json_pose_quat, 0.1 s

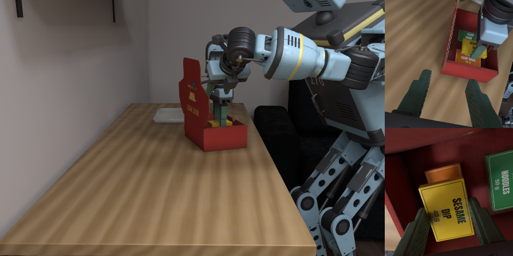R 561 43 85, -1 -1 -100, -1 -100 1, 49. L 641 226 225, -1 -77 -64, -100 0 1, 45. Base. Camera 1072 1325 404, -30 -92 -24, -95 31 -1
{"right": {"position": [0.561, 0.043, 0.085], "rotation": [0.006, 1.000, -0.003, -0.004], "gripper": 0.049}, "left": {"position": [0.641, 0.226, 0.225], "rotation": [0.303, 0.641, -0.641, 0.295], "gripper": 0.045}, "base": [0.000, 0.000, 0.000]}

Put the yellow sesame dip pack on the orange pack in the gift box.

{"right": {"position": [0.561, 0.044, 0.048], "rotation": [0.005, 1.000, -0.003, -0.002], "gripper": 0.047}, "left": {"position": [0.640, 0.225, 0.225]}}
